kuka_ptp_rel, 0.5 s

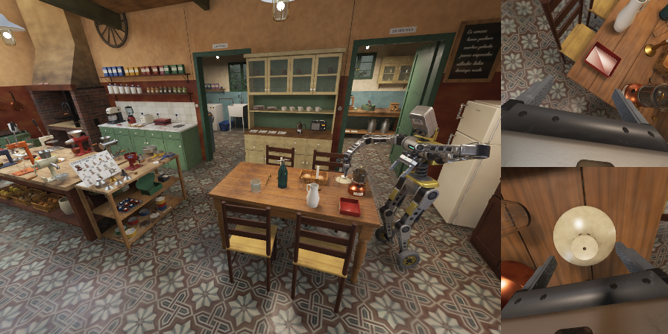R joints 79 46 -104 75 -92 67 -133, 503 -304 83, 0 0 -100, -29 -96 0, 110. L joints -15 119 26 118 97 -59 43, 457 319 398, 53 0 -85, -1 -100 0, 110. Torso joints 459. Base. Camera 1535 1621 1084, -2 -91 -41, -100 4 -3

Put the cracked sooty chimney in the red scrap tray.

R: PTP_REL {A1 11.80, A2 1.56, A3 3.65, A4 9.41, A5 3.78, A6 13.40, A7 6.39}
L: PTP_REL {A1 0.04, A2 0.01, A3 -0.04, A4 -0.04, A5 0.06, A6 0.01, A7 -0.07}
